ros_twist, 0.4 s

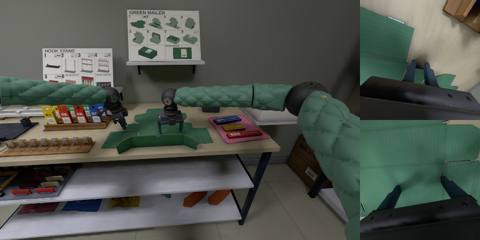R 819 -11 16, 13 2 -99, 17 -99 0, 102. L 898 254 18, 26 -10 -96, 96 14 24, 21. Base. Head -5 29. Camera 149 -6 458, 87 -7 -48, -8 -100 0

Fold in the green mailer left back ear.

right_twist: {linear: {x: 0.001, y: 0.002, z: 0.000}, angular: {x: 0.00, y: -0.01, z: 0.01}}
right_gripper: {position: 0.102}
left_twist: {linear: {x: 0.002, y: -0.018, z: 0.041}, angular: {x: -0.73, y: 0.14, z: -0.35}}
left_gripper: {position: 0.022}
cmd_vel: {linear: {x: 0.000, y: -0.001}, angular: {z: -0.008}}
head: {pan: 0.00, tilt: 0.00}
